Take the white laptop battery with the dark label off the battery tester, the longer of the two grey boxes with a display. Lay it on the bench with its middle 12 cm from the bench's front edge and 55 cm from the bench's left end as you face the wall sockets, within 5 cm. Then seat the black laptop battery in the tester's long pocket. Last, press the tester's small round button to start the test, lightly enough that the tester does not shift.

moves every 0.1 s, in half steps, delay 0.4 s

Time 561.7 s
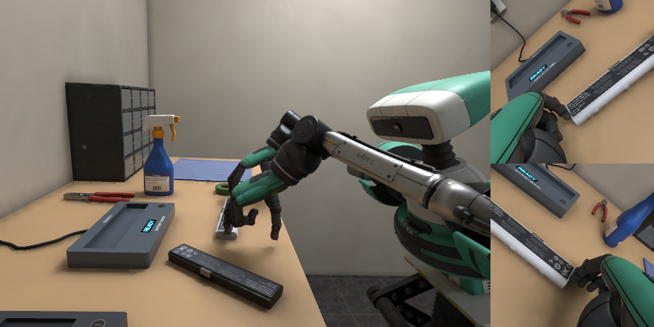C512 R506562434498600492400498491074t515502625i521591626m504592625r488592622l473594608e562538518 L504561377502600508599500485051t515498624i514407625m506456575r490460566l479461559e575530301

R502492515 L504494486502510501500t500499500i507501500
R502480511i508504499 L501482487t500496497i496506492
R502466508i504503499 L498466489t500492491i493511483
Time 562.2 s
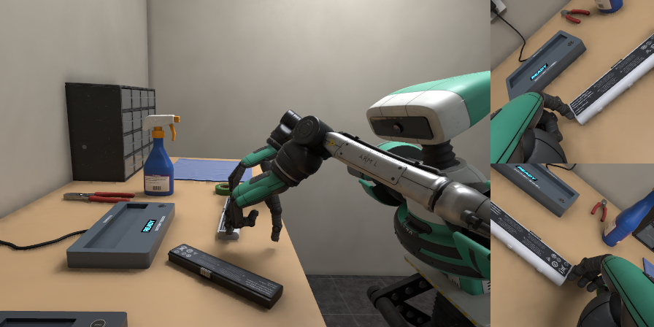C512 R506562436498600492401497489075t515502625i527592625m504592625r488592622l473594608e564538519 L505561375502600508599500483050t515498624i521409626m506456575r490460566l479461559e576531300

R517422522503504499500i490496501 L490462479497468501500t499500497i499500497m500500499r500500501l500499500e498474511
R529420537506506499500 L485474471496462502500t500499497i500501498r500500501e495480511
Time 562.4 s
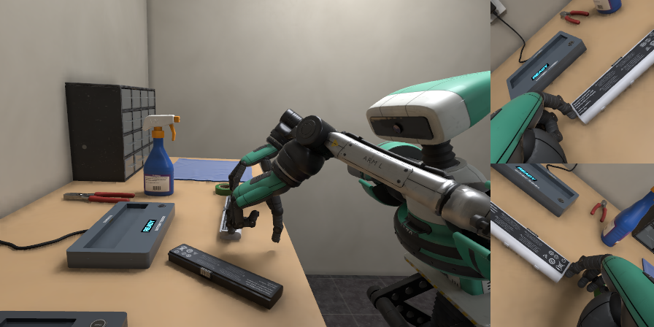C512 R506561437498600491401497487076t515502625i533595625m504592625r488592622l473594608e565538520 L505560374502600508598500481047t515496624i522412625m506456575r490460566l479461559e577531299

R539422551507506500500i495498500 L481482467496456502500t500492493i501510493m500500499r500500498l500500499e494480513
R547426556508506498500 L479486463496450502500t500502497i500499498m500500501r500500499l500500501
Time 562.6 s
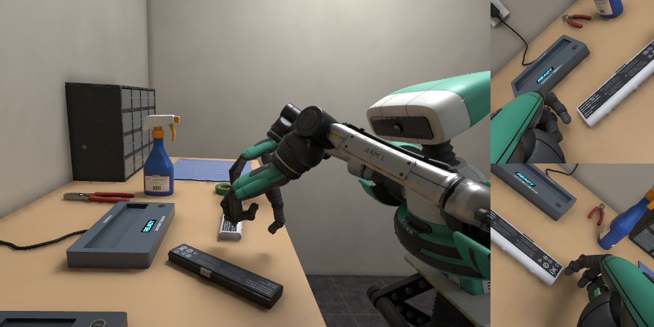C512 R506556438498600491401497487077t515502625i533595625m504592625r488592622l473594608e565537520 L504556373501600509598500482035t516489616i516421612m506456575r490460566l479461559e578530299

R548438554507506497500 L478494460494446501500t500500501i500501499l500501500
R543444551507506497500 L477496457494442501500t500505498i499494498r500500501l500500501
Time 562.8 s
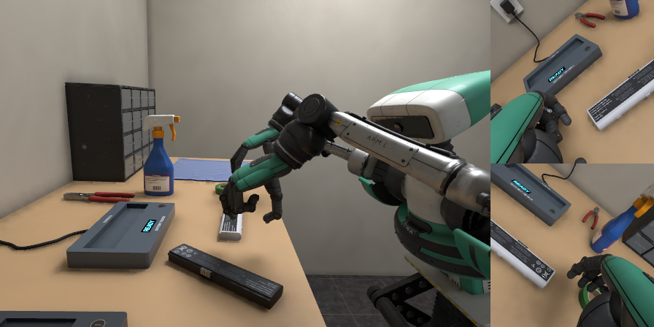C512 R508548440498600492401497488075t515502625i526593625m504592625r488592622l473594608e565534519 L503551371500600508600500493029t516483615i516422616m506456573r490460566l479461559e577527300

R536454544 L477502457493442500500t500502498i500497499
R531460536504502498500 L476504459493442500500
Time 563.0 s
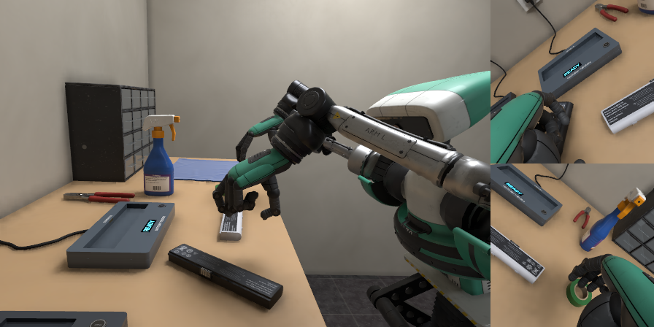C512 R511540445498600495401498490075t515502625i523592625m504592625r488592622l473594608e567531520 L501550368498600507600501507028t515483611i516424611m506456573r490460566l479460559e577525301

R525470528503502499500 L479512463493446500500e479482529
R519476522503502499500 L481518467494450501500
